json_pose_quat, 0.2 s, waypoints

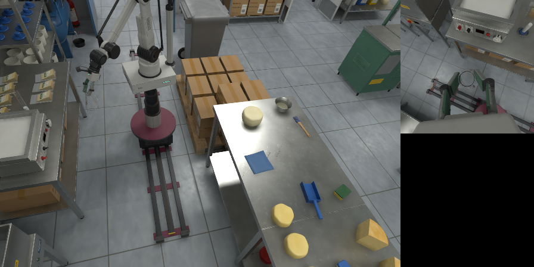R 337 -517 1130, 18 -52 -84, -95 -32 0, 35. Base. Camera 1730 -481 2308, -53 33 -78, 43 90 8
{"arm": {"position": [0.337, -0.517, 1.130], "rotation": [0.165, 0.778, -0.559, 0.233], "gripper": 0.035}, "base": [0.000, 0.000, 0.000]}

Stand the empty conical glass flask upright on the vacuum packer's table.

{"arm": {"position": [0.284, -0.559, 1.116], "rotation": [0.178, 0.745, -0.602, 0.223], "gripper": 0.027}}
